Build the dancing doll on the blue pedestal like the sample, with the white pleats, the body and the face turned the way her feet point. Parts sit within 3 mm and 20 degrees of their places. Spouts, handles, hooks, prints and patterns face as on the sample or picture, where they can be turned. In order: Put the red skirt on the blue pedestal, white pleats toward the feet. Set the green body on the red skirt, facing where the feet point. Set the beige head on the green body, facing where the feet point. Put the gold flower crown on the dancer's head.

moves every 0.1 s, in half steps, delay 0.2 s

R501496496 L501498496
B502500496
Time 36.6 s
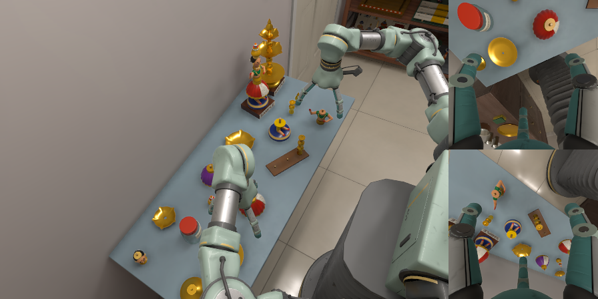C555 R564705438500600500450500413142t500418647i571541647m429541647e630667448 L491702340500600500549500587142t500582647i571459647m429459647e488648270

B506499485
B513497469
B519496455
R498502506 B524495443
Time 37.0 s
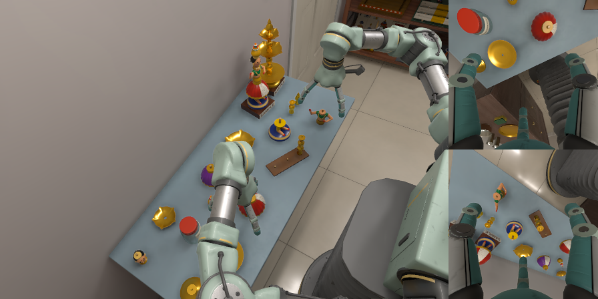C555 R567704439500600500448500415142t500418647i571541647m429541647e632667449 L491702344500600500552500585142t500582647i571459647m429459647e486648272

B528494435
B530493430
B530493428
B529493429
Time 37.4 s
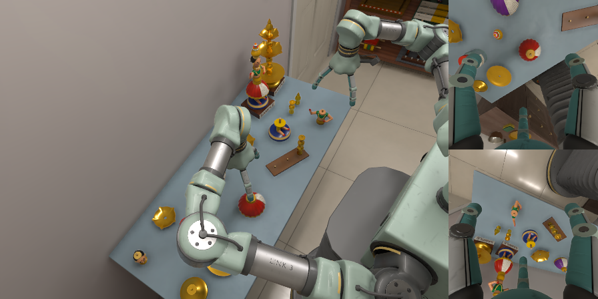C555 R583705454500600500434500425142t500418647i571541647m429541647e647667450 L492702373500600500566500575142t500582647i571459647m429459647e476648300

B527494435
B523495444
B518496456
B513498470
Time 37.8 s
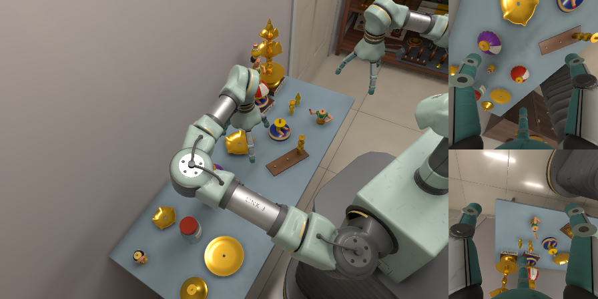C555 R605705465500600499420500440142t500418647i571541647m429541647e668667449 L499702404500600500580500560142t500582647i571459647m429459647e468648337

B506499485
hold
hold
hold
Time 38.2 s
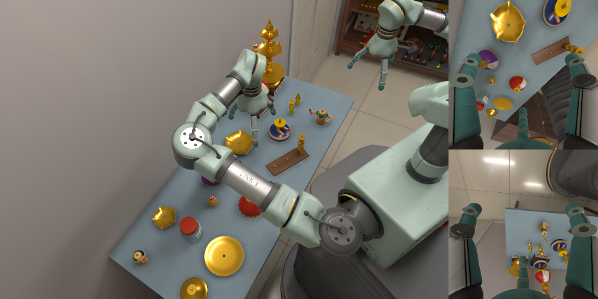C555 R614705468500600499416500446142t500418647i571541647m429541647e677667446 L504702416500600500584500554142t500582647i571459647m429459647e468648355

hold
hold
hold
hold
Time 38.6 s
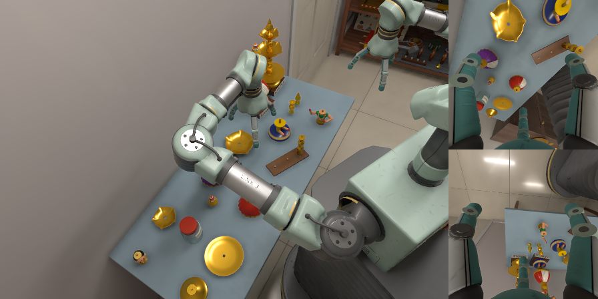C555 R614705468500600500416500446142t500418647i571541647m429541647e677667446 L504702415500600500584500554142t500582647i571459647m429459647e468648354

hold
L500500489t500494500i495503500m505503500
L498506482t500488500i489506500m511506500
L496512473t500489500i490506500m510506500
